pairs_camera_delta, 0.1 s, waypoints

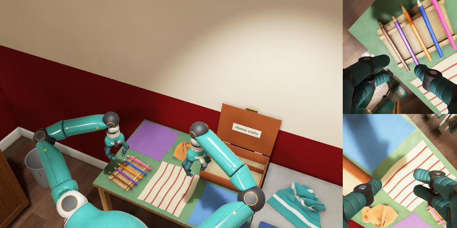R 104 239 1311, 0 75 67, -93 24 -27, 39, tips 0 -32 146, 12 25 146, -12 25 146. L -263 200 1501, 0 74 67, 94 -23 25, 31, tips 0 27 146, 12 -21 147, -12 -21 147. Base. Camera 1336, 0 -75 -66

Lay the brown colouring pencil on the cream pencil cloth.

R: position x=+0 y=+14 z=+4 rotation rx=+0.0 ry=-4.9 rz=-4.4 grip=-8 thumb thumb_x=+0 thumb_y=+6 thumb_z=-1 index index_x=+0 index_y=-4 index_z=-1 middle middle_x=+0 middle_y=-4 middle_z=-1 | L: position x=+0 y=+15 z=+6 rotation rx=+0.0 ry=-4.9 rz=-4.3 grip=-10 thumb thumb_x=+0 thumb_y=-4 thumb_z=-1 index index_x=+0 index_y=+4 index_z=-1 middle middle_x=+0 middle_y=+4 middle_z=-1
